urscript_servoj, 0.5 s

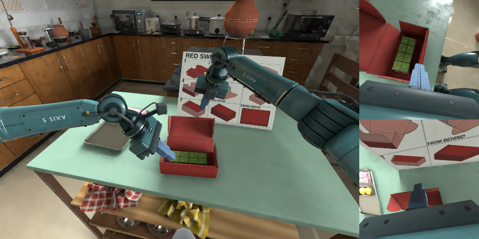R joints 84 14 -69 55 -105 85 44, 643 -78 113, 21 20 -96, -8 -97 -22, 0. L joints 86 45 -91 111 -74 53 -34, 416 37 81, -3 -62 -78, -100 5 -1, 0. Torso joints 302. Base. Camera 116 2 444, 80 2 -60, 2 -100 0
servoj([1.4687, 0.2432, -1.2066, 0.9519, -1.8257, 1.4907, 0.7660]) # right
rq_move(255) # right
servoj([1.5029, 0.7773, -1.5954, 1.9374, -1.2980, 0.9331, -0.5876]) # left
rq_move(255) # left
set_torso([0.302])
set_base([0.000, 0.000, 0.0000])

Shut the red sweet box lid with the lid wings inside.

servoj([1.4217, 0.1193, -1.2433, 0.8103, -1.8611, 1.3936, 0.7516]) # right
servoj([1.4592, 0.7824, -1.6141, 1.9337, -1.3264, 0.9038, -0.6108]) # left
rq_move(254) # left
